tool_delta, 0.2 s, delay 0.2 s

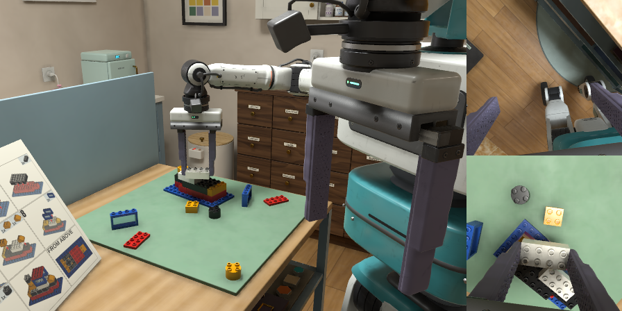R -94 407 1052, 0 100 -1, -100 0 7, 62. L 121 209 359, 0 100 0, -42 0 91, 128. Base. Camera 1354, 0 33 94, 100 0 0

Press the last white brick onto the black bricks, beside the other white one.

R442510493500499533490 L500500500 B500500500
